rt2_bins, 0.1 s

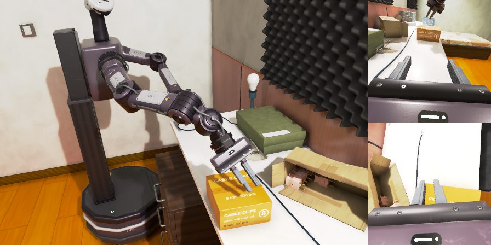R 352 -932 893, 36 -57 -74, -92 -9 -38, 16. L 384 -384 831, -8 -99 -7, -100 8 0, 75. Camera 25 -1442 1388, 25 86 -45, 95 -31 -7

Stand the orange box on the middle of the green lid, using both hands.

0 127 124 128 127 130 127 217 128 128 128 128 128 128 81
